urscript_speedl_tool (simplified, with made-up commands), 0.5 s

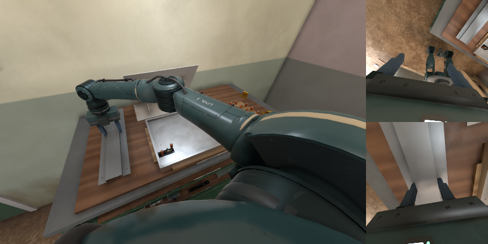R -326 412 392, -1 100 0, 92 0 40, 51. L -384 113 -4, 0 100 0, 78 0 63, 110. Base. Head -39 42. Camera 485, 0 67 74, 100 0 0

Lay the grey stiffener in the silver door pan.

right: speedl(in_tool([0.000, 0.000, -0.026, 0.00, 0.00, 0.00]), a=5)
right: rq_move(159)
left: speedl(in_tool([0.000, 0.000, 0.000, 0.00, 0.00, 0.00]), a=5)
left: rq_move(0)
set_base([0.000, -0.001, 0.002])
set_head([0.00, 0.00])
